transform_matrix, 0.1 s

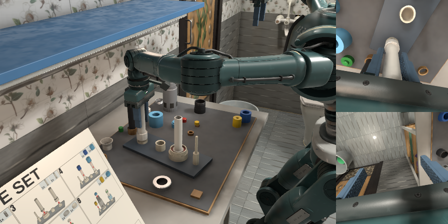R 309 -298 1191, 0 0 -100, 0 100 0, 110. L 537 283 952, -1 -1 -100, -2 100 -1, 34. Base. Camera 67 1016 1427, 40 -79 -46, -89 -45 -1
right matrix: -1.000 0.000 0.000 0.309 0.000 1.000 0.000 -0.298 0.000 0.000 -1.000 1.191; gripper: 0.110
left matrix: -1.000 -0.024 -0.013 0.537 -0.024 1.000 -0.011 0.283 0.013 -0.010 -1.000 0.952; gripper: 0.034
base: 0.000 0.000 0.000

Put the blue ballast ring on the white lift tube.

left matrix: -1.000 -0.026 -0.012 0.516 -0.025 1.000 -0.011 0.281 0.012 -0.011 -1.000 0.954
